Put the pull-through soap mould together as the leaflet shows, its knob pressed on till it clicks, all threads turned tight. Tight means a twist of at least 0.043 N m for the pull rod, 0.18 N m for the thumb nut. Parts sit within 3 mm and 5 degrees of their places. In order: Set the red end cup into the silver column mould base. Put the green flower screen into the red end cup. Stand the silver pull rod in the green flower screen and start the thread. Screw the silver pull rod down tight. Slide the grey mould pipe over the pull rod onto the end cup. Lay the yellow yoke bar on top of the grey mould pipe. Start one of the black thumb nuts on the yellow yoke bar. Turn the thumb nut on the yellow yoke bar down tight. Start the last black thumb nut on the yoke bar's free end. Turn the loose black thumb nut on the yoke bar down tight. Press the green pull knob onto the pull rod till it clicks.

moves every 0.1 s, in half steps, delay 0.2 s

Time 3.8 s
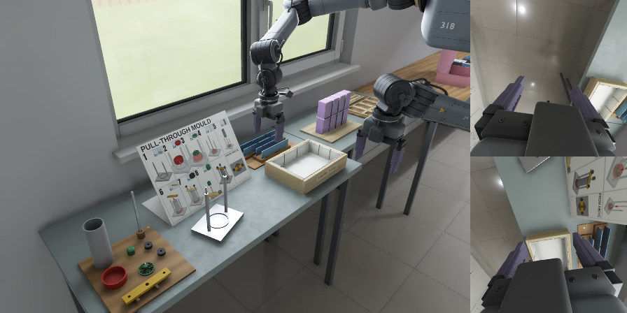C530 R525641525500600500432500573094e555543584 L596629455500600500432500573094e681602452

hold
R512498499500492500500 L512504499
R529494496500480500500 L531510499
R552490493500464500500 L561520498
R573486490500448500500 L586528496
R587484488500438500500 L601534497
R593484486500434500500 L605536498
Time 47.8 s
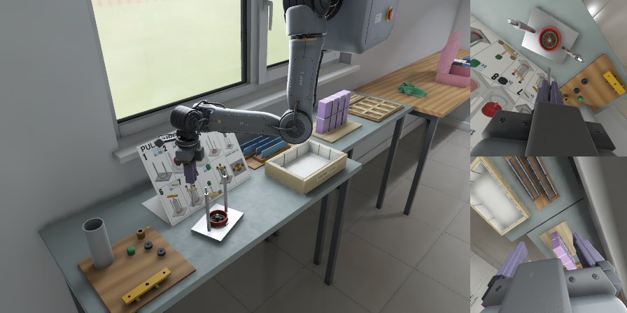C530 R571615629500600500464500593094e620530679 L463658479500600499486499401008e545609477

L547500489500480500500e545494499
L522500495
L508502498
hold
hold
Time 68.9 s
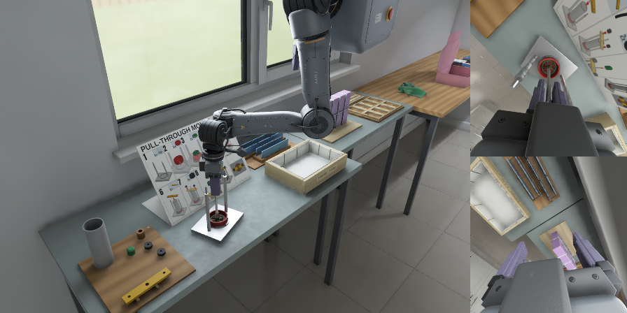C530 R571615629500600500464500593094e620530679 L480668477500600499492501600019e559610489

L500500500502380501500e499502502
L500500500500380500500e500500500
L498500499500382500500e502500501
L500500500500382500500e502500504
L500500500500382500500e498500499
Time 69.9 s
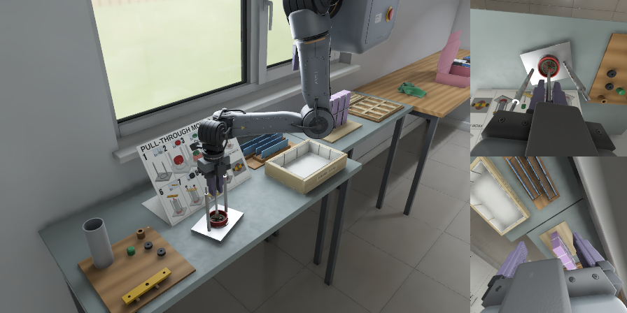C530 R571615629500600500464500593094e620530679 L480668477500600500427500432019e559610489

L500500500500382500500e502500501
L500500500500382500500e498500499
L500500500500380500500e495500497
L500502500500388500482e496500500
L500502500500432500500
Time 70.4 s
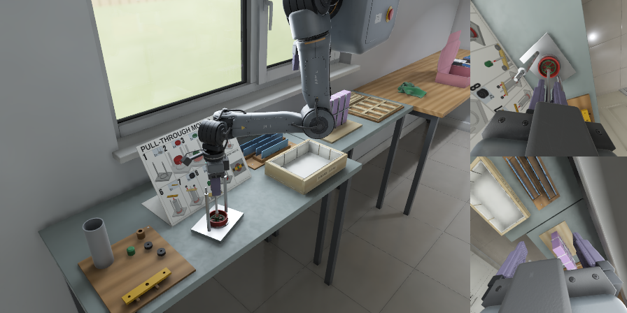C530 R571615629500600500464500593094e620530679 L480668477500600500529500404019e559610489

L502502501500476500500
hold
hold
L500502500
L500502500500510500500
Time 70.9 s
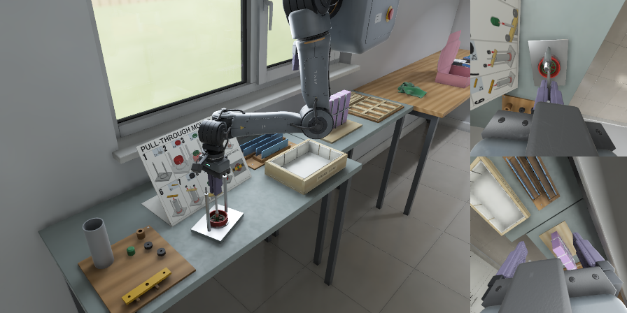C530 R571615629500600500464500593094e620530679 L480668477500600500574500433008e558610489

L500504500500550500500
L502506501500594500500
L502506501500616500500
L502506501500620500500
L502506501500622500500
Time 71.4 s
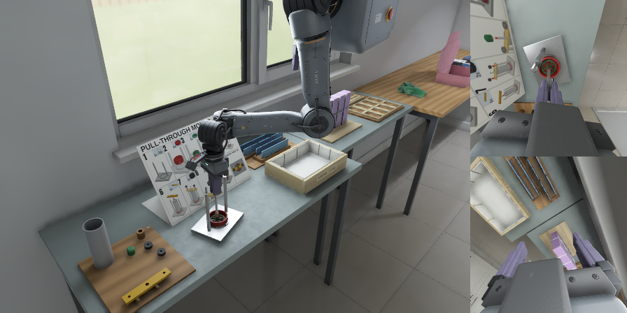C530 R571615629500600500464500593094e620530679 L480668477500600500546500411008e560610491

L502506501500622500500
L502508501500620500500
L502508501500620500500
L502506501500620500500
L502506501500620500500e503500511
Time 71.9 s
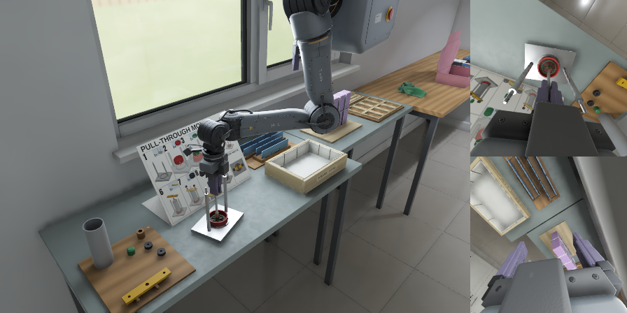C530 R571615629500600500464500593094e620530679 L480668477500600500440500420008e564609497

L502508501500622500500
L502508501500622500500e501500503
L502508501500620500500
L502508501500622500500e498500503
L503506502500622500500e501500498
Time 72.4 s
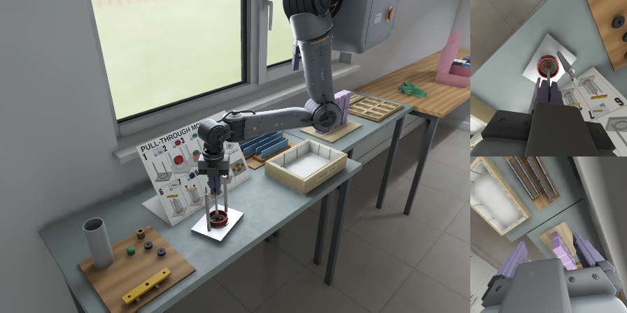C530 R571615629500600500464500593094e620530679 L480668477500600500402500519008e566609500

L502506501500622500500
L502508501498620499500e500500500
L502508501500620500500e497500498
L502506501500620500500e498500499
L502508501500620500500
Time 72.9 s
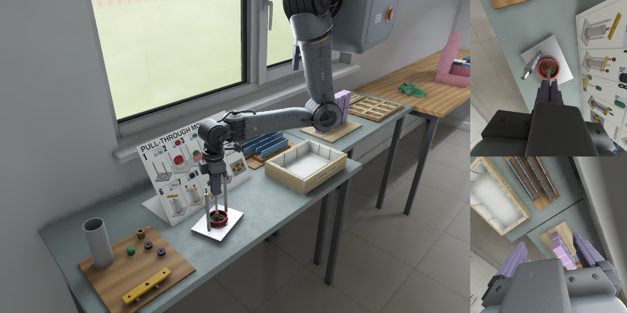C530 R571615629500600500464500593094e620530679 L480668477500600500474500597008e566609500

L502508501500622500500e501500505
L503508502500622500500e499500497
L502508501500620500500e500500504
L502508501500620500500e502498504
L503508499500620500500e500500507
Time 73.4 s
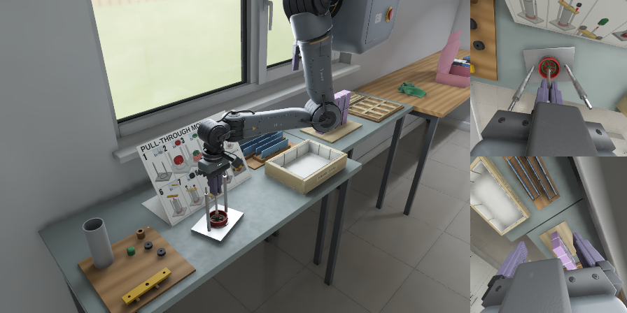C530 R571615629500600500464500593094e620530679 L480668477500600500576500565008e565609500

L503510502500620500500e502500504
L503510502500622500500e500500504
L503510502500614500511e501500503
L502506501500574500500e501500505
L502502501500530500500
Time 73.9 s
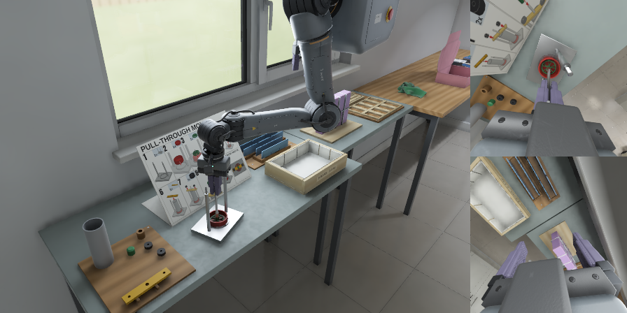C530 R571615629500600500464500593094e620530679 L480668477500600500592500461008e565609499

L502502501500508500500
L500502500
hold
hold
hold
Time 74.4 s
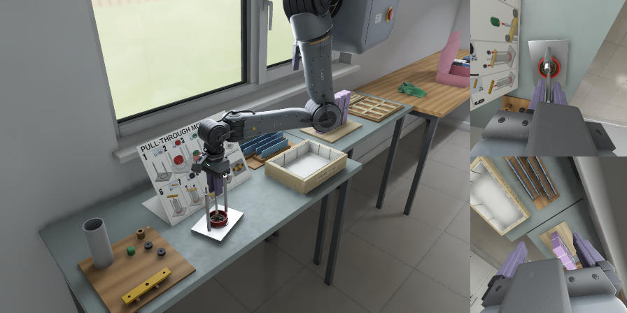C530 R571615629500600500464500593094e620530679 L480668477500600500574500433019e566609499

hold
L500500500500456500500
L500500500500410500500
L500500500500394500500
L500498500500392500500
L500498500500392500500
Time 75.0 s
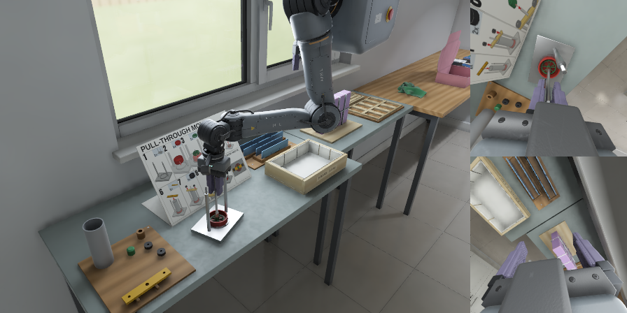C530 R571615629500600500464500593094e620530679 L480668477500600500595500470019e565609498

L500500500500394500500
L500502500500394500500
L500502500500392500500
L498500499500392500500
L500502500500400500482
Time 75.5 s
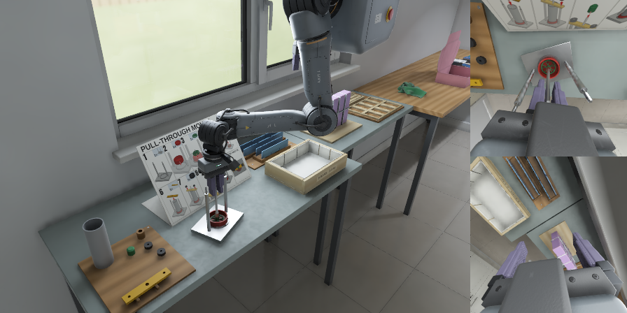C530 R571615629500600500464500593094e620530679 L480668477500600500575500566019e562610493

L500502500500438500500
hold
L500502500501498498500
hold
hold
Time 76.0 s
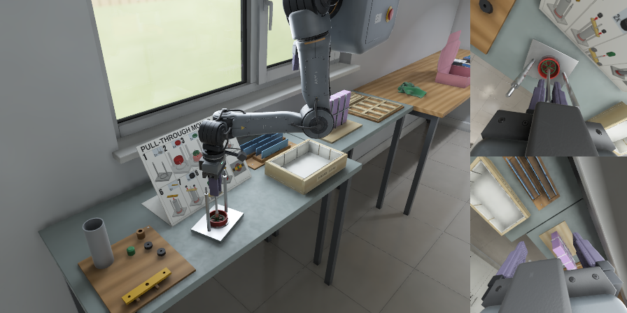C530 R571615629500600500464500593094e620530679 L480668477500600500526500596015e559610490

L502502501500508500500
L502508501500546500500
L503512502500586500500
L504512500500604500500
L503512502500608500500
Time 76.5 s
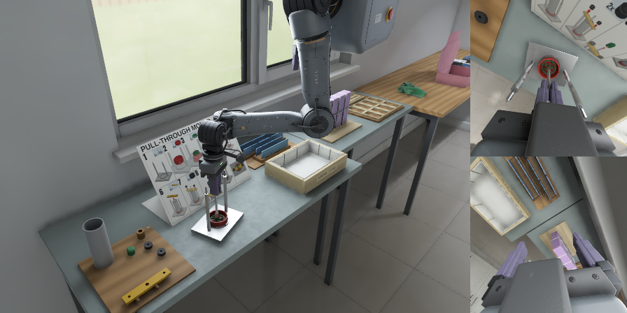C530 R571615629500600500464500593094e620530679 L479668477500600500547500588008e559610491

L503512502500608500500
L503512502500608500500
L503512502500608500500
L504512500500610500500
L505512503499608502500e506498513
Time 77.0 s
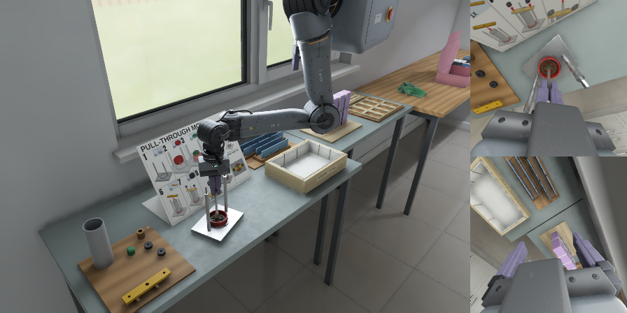C530 R571615629500600500464500593094e620530679 L479668477500600500600500509008e564609497

L506512501500600500500e501498505
L504512500500570500500e499500506
L503512502500532500500e501500503
L504512500498514499500e501500505
Le503498507
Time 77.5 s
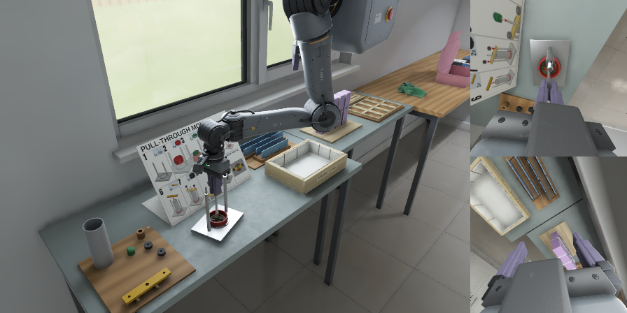C530 R571615629500600500464500593094e620530679 L479668477500600500576500435008e565609499

hold
hold
hold
L502506501
L500500500
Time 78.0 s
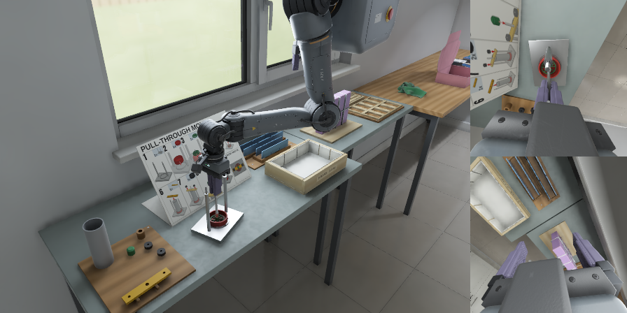C530 R571615629500600500464500593094e620530679 L479668477500600500574500433008e565609500

L501498498500502500500
L503498499500502500521
L503500499
hold
L500502500
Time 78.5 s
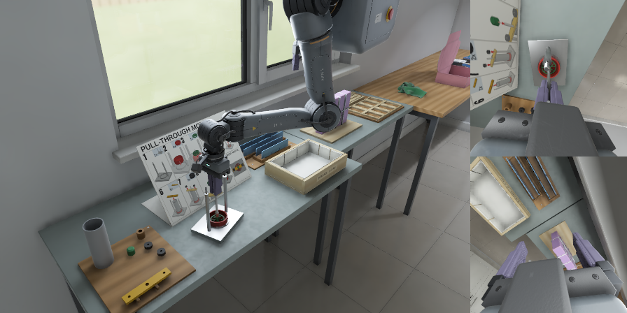C530 R571615629500600500464500593094e620530679 L480668477500600500574500433008e565609499

hold
hold
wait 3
L500474500e507498500
L500442500
L501420498
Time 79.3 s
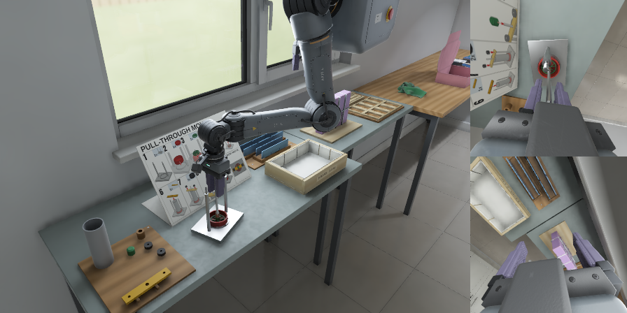C530 R571615629500600500464500593094e620530679 L480668477500600500574500433029e565609500

L498410499
L500420500
L497440498500498500500
L488470488500496500500
L477496472501494498500
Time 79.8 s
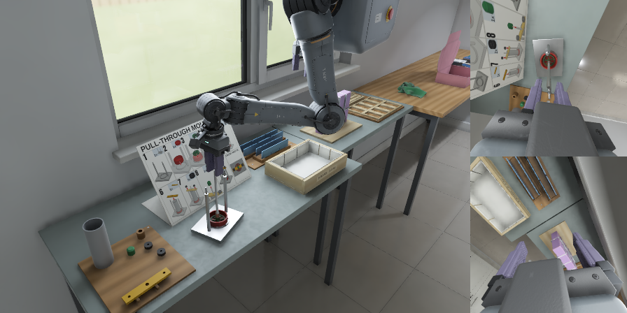C530 R571615629500600500464500593094e620530679 L480646477500600499574500433029e567608493

L457514451501488498500
L440518433500482500500
L430510420499474502500e412510495
L423500411499470502540e400504488
L415490413500468500540
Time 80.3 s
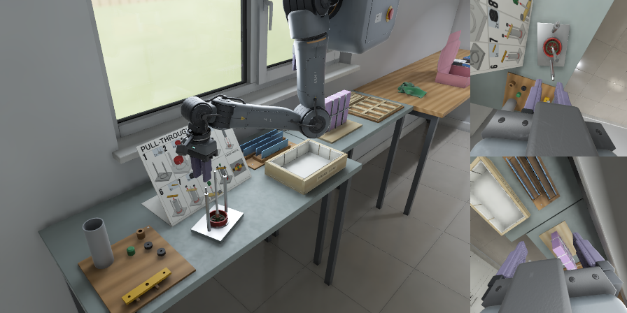C530 R571615629500600500464500593094e620530679 L469647464501600500581499442029e555610491

L410482417500468500540
L405474428499468502540
L402466442499468502540
L398454456497468501500
L397446465497468501500
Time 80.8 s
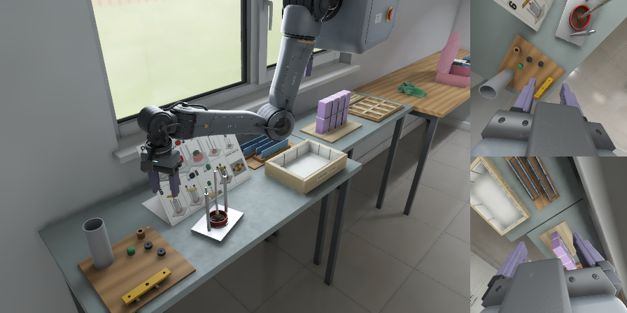C530 R571615629500600500464500593094e620530679 L445643443500600501595500469058e526608482

L404444477499468502500
L410446487499470502500
L414456492500474500500
L415466493500478500500
L413476494499482502500
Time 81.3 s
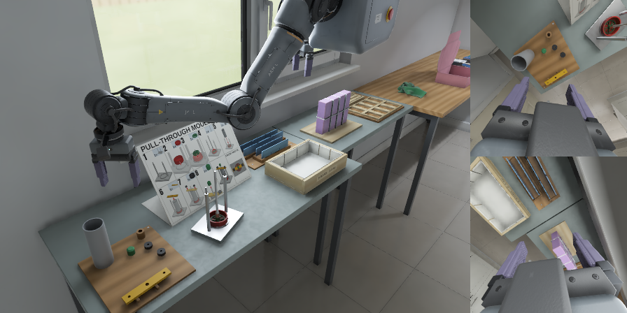C530 R571615629500600500464500593094e620530679 L418628436500600500600500498077e500593473

L412482495499484502500
L429488497
L450490498499496502500
L475498499
L488502500
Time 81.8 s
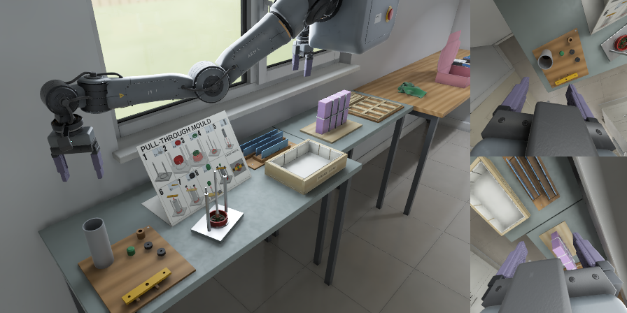C530 R571615629500600500464500593094e620530679 L397623434501600500599499512077e479572471

hold
hold
hold
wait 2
R500504500 L500502500
R500514500e500514500 L500512500e496508502
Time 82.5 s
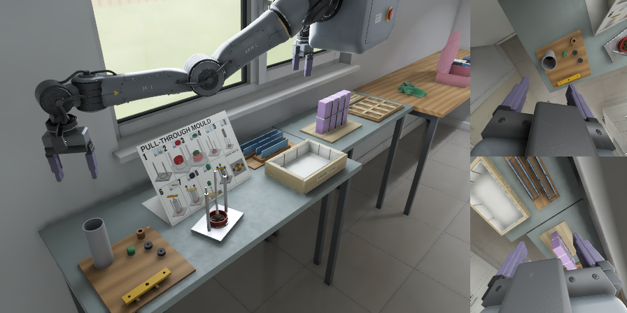C530 R571615629500600500464500593094e620530679 L394623434500600499599500513077e476567471

R500526500e500528500 L500526500e496524502
R500538500e500540500 L500540500e500538500
R500548500e500546500 L500548500e500540500
R500552500e500546500 L500550500e500540500
R500544500e500542500 L500546500e500540500
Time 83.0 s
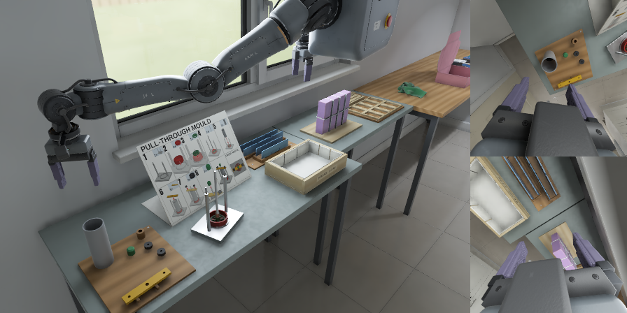C530 R571622629500600500464500593094e620536679 L394630434500600499599500513077e476572472

R500540500e500540500 L500542500e500540500
R500538500e500540500 L500538500e500540500
R500538500e500540500 L500538500e500540500
R500538500e500540500 L500538500e500540500
R500538500e500538500 L500538500e500540500
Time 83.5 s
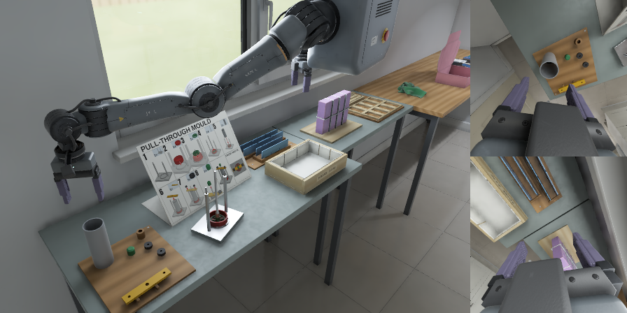C530 R571635629500600500464500593094e620550679 L394643434500600499599500513077e476585472

R500538500e500538500 L500538500e500540500
R500540500e500540500 L500540500e500540500
R500538500e500540500 L500538500e500540500
R500534500e502536501 L500534500e500540500
R500524500e502528501 L500524500e501536498
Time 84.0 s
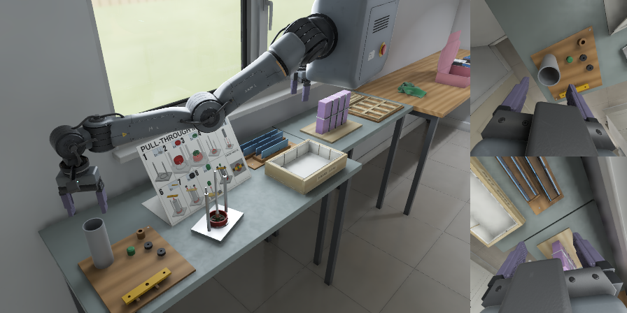C530 R571645629500600500464500593094e620559679 L394653434500600499599500513077e476594472

Le501522498
R500502500 L500502500
hold
hold
hold
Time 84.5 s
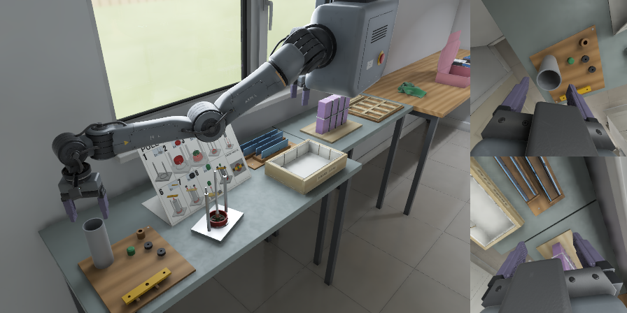C530 R571649629500600500464500593094e620565679 L394657434500600499599500513077e476601471

L500526500503500499500
L503550499
L503554499
L502548501500500500475
L497530501
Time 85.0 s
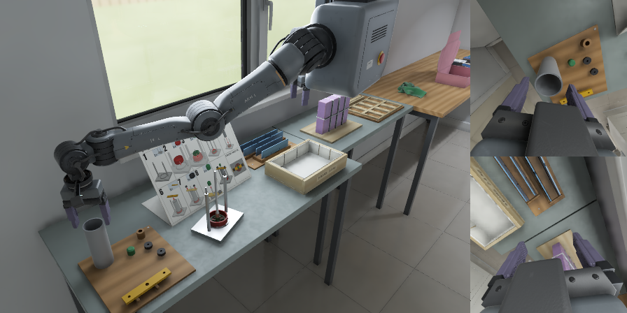C530 R571649629500600500464500593094e620565679 L395664434501600501599499513077e476601471

L498516499
L500508500
hold
hold
hold
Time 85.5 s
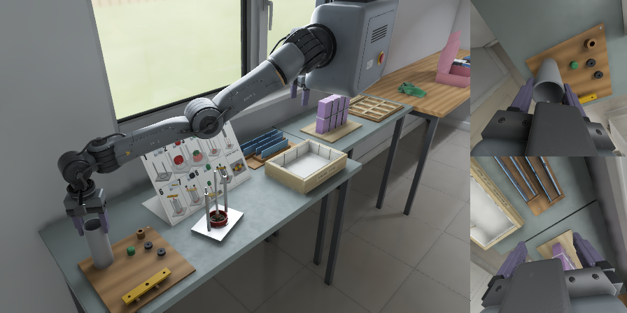C530 R571649629500600500464500593094e620565679 L394670434500600501599500513057e475599471

hold
R500498500 L500500500
R500492500e500490500 L500494500e499492502
R500482500e500480500 L500482500e501482503
R500474500e500472500 L499472502e501472503
R500466500e500466500 L500464500e502466501
R500458500e500462500 L500456500e502466501
R500454500e502458501 L500452500e503468502
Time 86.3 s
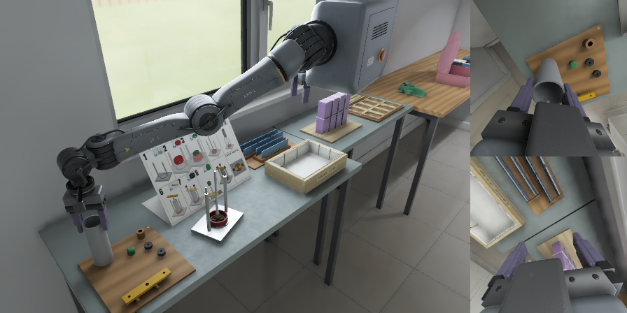C530 R571645629500600500464500593094e620561679 L395666434500600501599500513057e475595471

R500458500e500460500 L500456500e502466501
R500462500e500462500 L500462500e502462501
R500464500e500464500 L500462500e500462500
R500462500e500462500 L500460500e500462500
R500462500e500462500 L500462500e500460500
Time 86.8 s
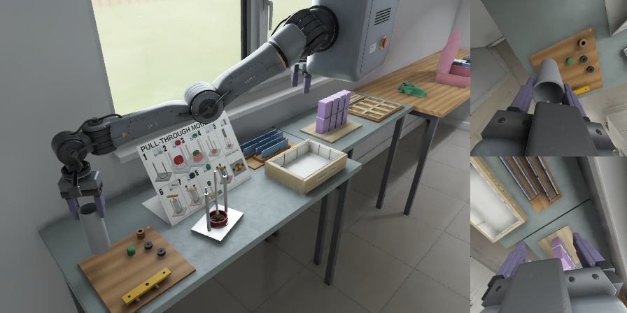C530 R571634629500600500464500593094e620550679 L395654434500600501599499513057e475586471

R500462500e500460500 L498460499e500460500
R500462500e500462500 L498460499e500464500
R500466500e500466500 L500466500e502466501
R500466500e500466500 L500468500e502462501
R500464500e500464500 L500464500e500462500
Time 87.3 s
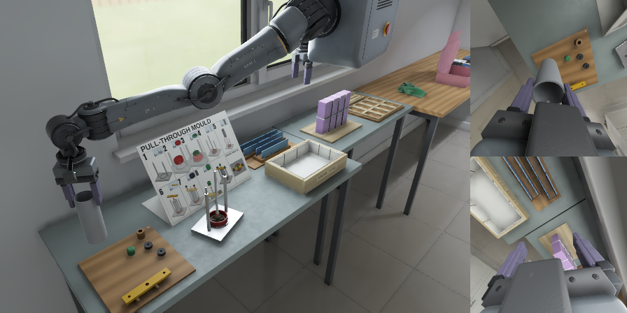C530 R571622629500600500464500593094e620537679 L394643434500600501599500513057e475573471

R498464499e500464500 L498460499e500464500
R498464499e500464500 L500462500e501466503
R500466500e500466500 L500466500e501464503
R500466500e500466500 L500466500e500464500
R500466500e500466500 L501464498e502464501
